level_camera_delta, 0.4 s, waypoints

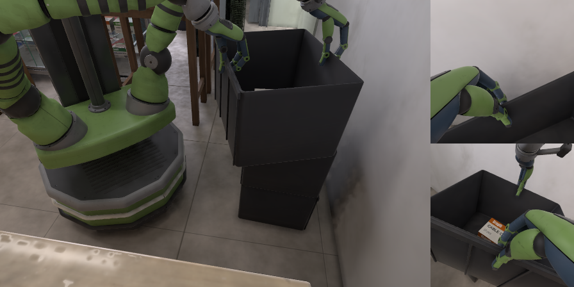R 26 357 696, -2 98 17, 99 0 15, 7, tips 16 34 148, 22 55 142, 6 56 142. L 317 355 741, 4 99 -16, -99 1 -15, 7, tips 14 -33 148, 22 -55 144, 5 -55 143. Camera 1116, 0 68 73, 100 0 0

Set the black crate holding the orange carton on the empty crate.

R593505646500539500493t502517498i498488495m500495498 L592505546499540502493t502480497i498517492m500508496
